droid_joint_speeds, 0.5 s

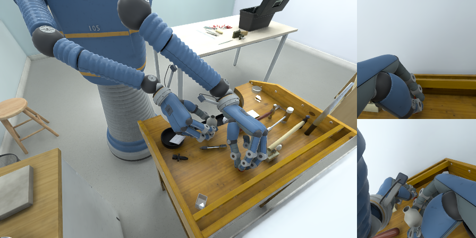R joints 74 -22 67 54 7 33 -16, 670 528 304, 6 86 -51, 100 -7 0, 37, tips 26 41 198, 41 103 200, 11 104 199, -19 65 98. L joints 91 -6 -50 87 -3 55 89, 845 611 280, 63 -15 -76, -64 -66 -39, 0, tips 27 -63 198, 41 -82 199, 11 -90 200, -18 -65 102. Torso joints 323. Camera 1114 358 826, -69 6 -72, 10 100 -1

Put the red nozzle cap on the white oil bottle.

[-0.01, 0.00, 0.00, -0.01, 0.00, 0.00, 0.00, 0.85, 0.000, 0.000, 0.000, 0.000, 0.000, 0.000, 0.000, 0.000, 0.000, 0.000, 0.004, -0.011, 0.24, 0.14, -0.22, 0.14, -0.69, 0.61, 0.15, 1.00, 0.000, -0.005, -0.002, 0.000, 0.002, -0.001, 0.000, 0.000, 0.001, 0.000, -0.002, -0.011, 0.003]
